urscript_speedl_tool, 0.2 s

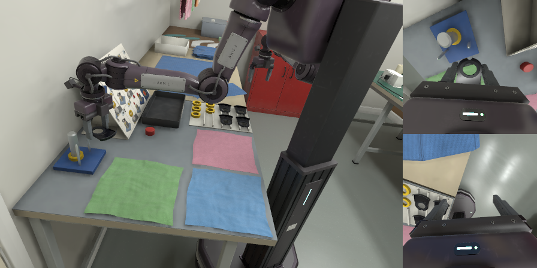R 376 458 1311, 0 100 0, 91 0 42, 110. L -287 486 696, 0 100 0, 46 0 89, 57. Base. Camera 606, 7 55 84, 99 -12 0

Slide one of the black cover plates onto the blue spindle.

speedl(in_tool([0.000, 0.000, 0.000, 0.00, 0.00, 0.00]), a=5) # right
rq_move(0) # right
speedl(in_tool([0.043, -0.081, -0.023, 0.00, 0.00, -0.72]), a=5) # left
rq_move(146) # left
set_base([0.000, 0.000, 0.00])
